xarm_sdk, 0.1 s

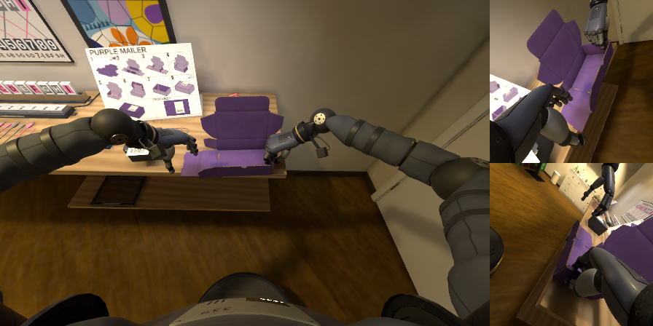R 536 -99 838, 2 12 -99, -3 99 12, 0, tips 16 41 123, 17 59 124, 7 45 63, -11 43 56, -22 42 51. L 482 192 918, -2 0 -100, -80 59 2, 75, tips 15 -1 125, 20 -92 126, 4 -92 126, -13 -93 122, -28 -94 107. Base. Head 0 52. Camera 125 1 1362, 62 0 -79, 0 -100 0
right.set_servo_cartesian([535.6, -98.7, 838.0, 173.0, 1.4, -178.7])
right.set_gripper_position(0)
right.move_thumb(15.9, 41.2, 123.1)
right.move_index(16.5, 59.3, 123.9)
right.move_middle(6.9, 44.9, 62.8)
right.move_ring(-10.6, 43.1, 55.9)
right.move_little(-22.0, 41.8, 51.0)
left.set_servo_cartesian([482.1, 192.0, 918.3, 179.1, -0.4, -126.4])
left.set_gripper_position(668)
left.move_thumb(15.3, -1.5, 124.6)
left.move_index(20.5, -91.9, 125.7)
left.move_middle(4.2, -92.1, 125.5)
left.move_ring(-12.7, -93.0, 121.9)
left.move_little(-28.1, -93.9, 107.3)
base.move(0.0, 0.0, 0.0)
head.move(0.1, 52.0)

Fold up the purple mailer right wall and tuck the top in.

right.set_servo_cartesian([523.7, -107.6, 833.8, 173.6, 0.9, -180.7])
right.move_thumb(19.0, 68.9, 109.0)
right.move_index(20.9, 32.4, 110.8)
right.move_middle(6.9, 44.5, 63.0)
right.move_ring(-10.8, 43.3, 55.6)
right.move_little(-21.5, 41.8, 51.0)
left.set_servo_cartesian([482.3, 216.4, 918.3, 181.4, -0.2, -128.5])
left.set_gripper_position(672)
left.move_thumb(15.3, -1.4, 124.6)
left.move_index(20.5, -92.1, 125.7)
left.move_ring(-12.7, -93.2, 121.8)
left.move_little(-28.0, -93.9, 107.3)
head.move(-0.1, 52.0)
